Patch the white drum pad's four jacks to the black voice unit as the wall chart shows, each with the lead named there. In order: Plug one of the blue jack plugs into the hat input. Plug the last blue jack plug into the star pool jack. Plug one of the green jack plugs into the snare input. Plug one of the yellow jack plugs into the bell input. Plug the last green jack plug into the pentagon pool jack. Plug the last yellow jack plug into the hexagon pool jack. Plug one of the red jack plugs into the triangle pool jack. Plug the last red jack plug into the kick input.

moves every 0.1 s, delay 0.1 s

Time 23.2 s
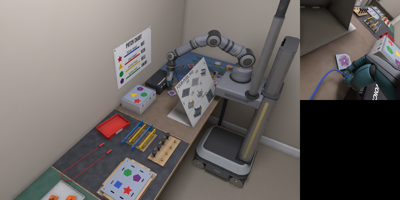C540 R538763607520596518455525414005t512530604i520546605m505548605e601670606

hold
hold
hold
hold
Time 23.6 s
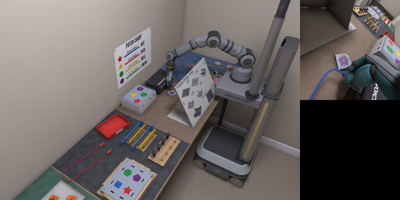C540 R538763607521596518456526414005t513530604i520546605m505548605e601670606

R501500500
R504500499501500502500
R505499498503502506500
R505498498506504510500
R503498499505504509500
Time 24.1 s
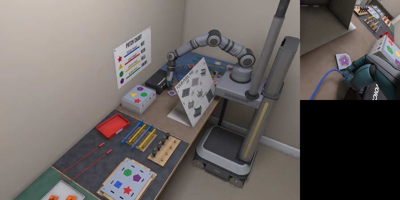C540 R538763607518596519454525415005t512530604i520546605m505548605e602669606

R501498501504503506500
R499499502
R497500503
R497500503
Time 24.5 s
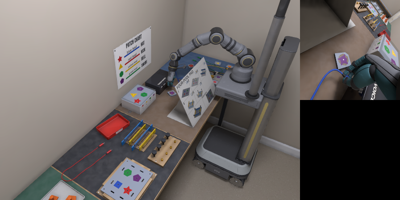C540 R539763607512597523450526418005t512530604i520546605m505548605e605664604

R497500503
hold
hold
hold
R501499501
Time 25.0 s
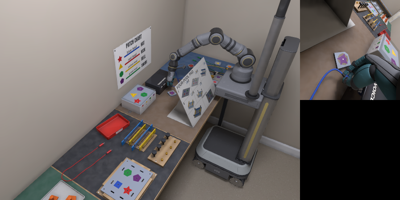C540 R538763607513597523450526418005t513530604i520546605m505548605e604665605

R504499499499499499500
R502499499495496492500
R501501499491494486500
R499501501491494486500
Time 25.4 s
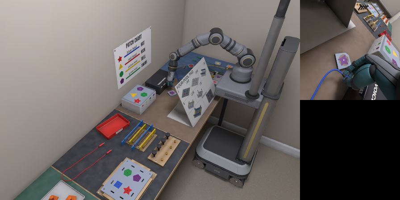C540 R539763607514597522451526417005t512530604i520546605m505548605e604665605

R498500502
R498500503
R498499503
R497499503
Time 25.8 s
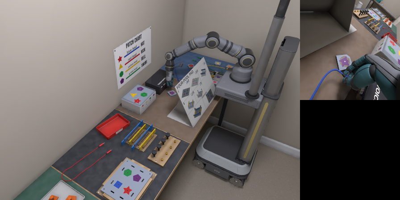C540 R538763607525596515458525412005t512530604i520546605m505548605e600672607

R497499503
hold
hold
hold
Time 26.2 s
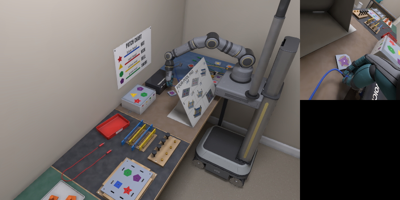C540 R538763607525596515459525412005t513530604i520546605m505548605e600674607

hold
R502500500e500497495
R504500498501501502500
R505499497507505511500
R506498498512509519500
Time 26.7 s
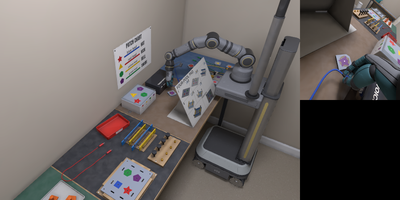C540 R538763607524596516458525413005t512530604i520546605m505548605e600673606

R505497499512508519500
R503497501
R500498503
R498499503
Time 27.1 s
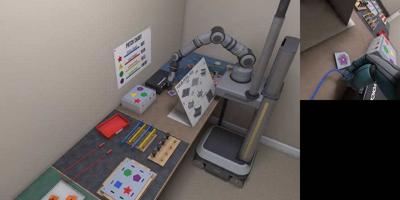C540 R539763607509597525447525419005t512530604i520546605m505548605e605662603

R497500503
R497500503
hold
hold
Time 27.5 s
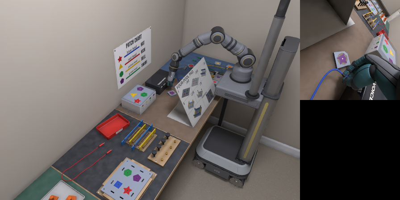C540 R538763607508596525447526419005t513530604i520546605m505548605e605662603

hold
R502499501
R504499499499500499500
R503499499497498495500
R502500499494496490500
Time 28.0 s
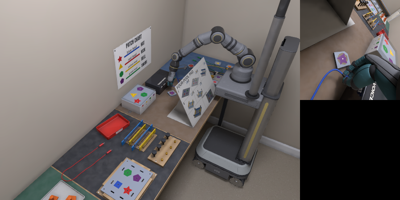C540 R538763607508596525447526419005t512530604i520546605m505548605e606662603

R500500501494496491500
R498500502
R498500503
R497500503
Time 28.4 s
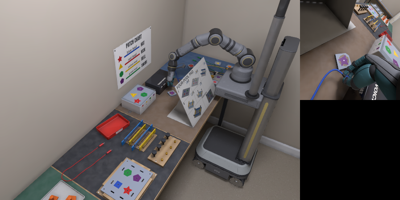C540 R539763607516597520452525416005t512530604i520546605m505548605e603666604

R497500503
R497499503
R498499502
hold
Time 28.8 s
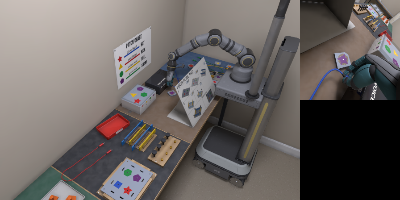C540 R538763608516597520452525416005t512530604i520546605m505548605e602667605

hold
R499500501
R498500502
hold
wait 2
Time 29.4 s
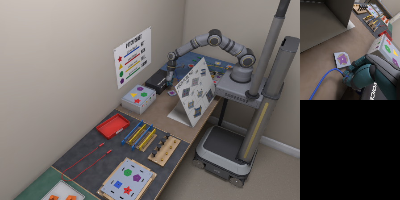C540 R537763608516597520452525416005t513530604i520546605m505548605e602668605

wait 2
R499499502
R500499501
R500500501
hold
R501500500
R500499499
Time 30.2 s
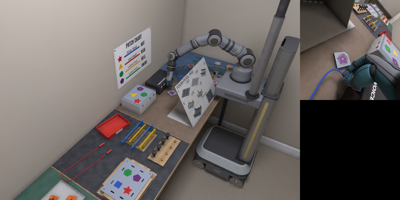C540 R537763608516597520452525416005t513530604i520546605m505548605e602668605

hold
R499500501
hold
hold
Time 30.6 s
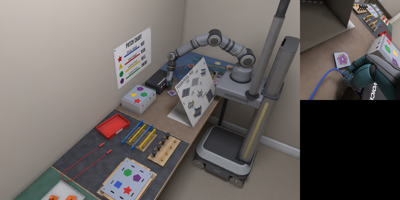C540 R537763608516597520452525416005t513530604i520546605m505548605e602668605

hold
R498499501
hold
R499499502
R501498502
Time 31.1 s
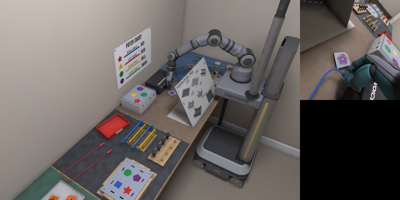C540 R537763608516597520452525416005t513530604i520546606m505548605e602668605

R501497501
R501498501
R503499502
R502500502
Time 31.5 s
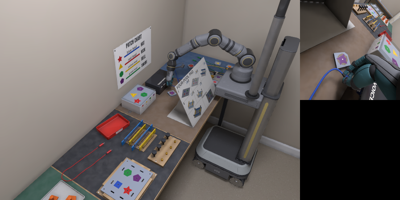C540 R537763608516597520452525416005t513530604i520546605m505548605e602667605

R500499502
hold
R498499502
hold
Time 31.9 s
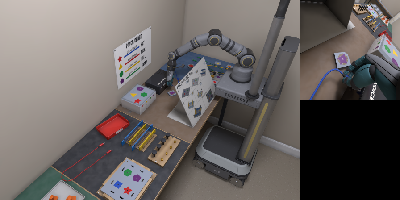C540 R538763608516597520452525416005t512530604i520546605m505548605e602667605

R499500502
hold
R501501502
R502501502
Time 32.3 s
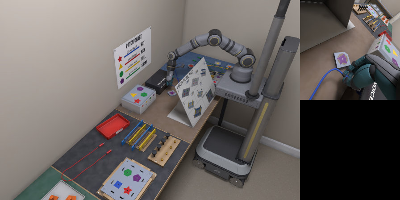C540 R537763608516597520452525416005t513530604i520546605m505548605e602668605

hold
R501501500
R501501499
R500501500
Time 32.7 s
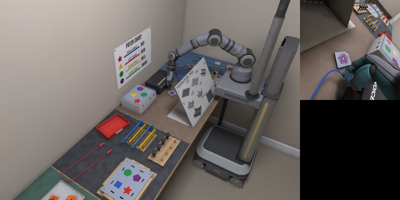C540 R538763608516597520452525416005t512530604i520546605m505548605e602667605

R499500501
R498500501
R498500502
hold
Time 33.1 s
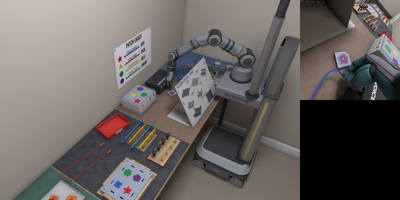C540 R538763608516597520452525416005t513530604i520546605m505548605e602668605

R499499502
R500498501
R500498500
R500499499
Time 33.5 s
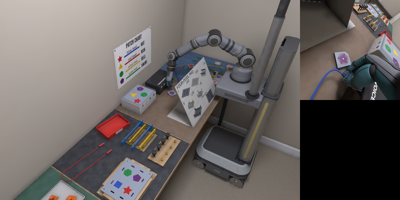C540 R537763608516597520452525416005t513530604i520546605m505548605e602668605

R500500499
R501500498
R500500499
R499499500
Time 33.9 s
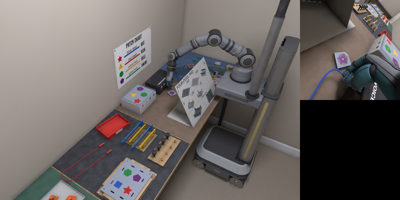C540 R537763608516597520452525416005t513530604i520546605m505548604e602668605

R498499501
hold
R498499502
R499500502
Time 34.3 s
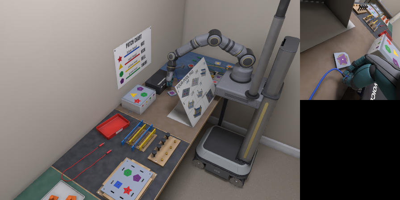C540 R537763607516597520452525416005t513530604i520546605m505548604e602668605

hold
R499499502
R499498501
R500497500
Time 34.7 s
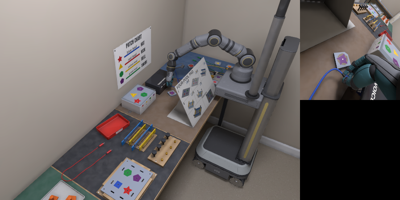C540 R537763607516597520452525416005t513530604i520546605m505548604e602668605

hold
R501498501
R502497500
R501498501
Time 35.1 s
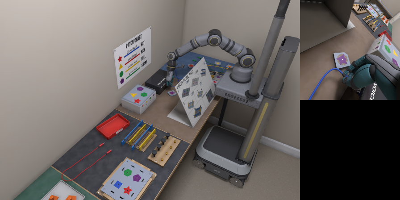C540 R537763607516597520452525416005t513530604i520546605m505548604e602668605

R499498501
R498499502
hold
hold
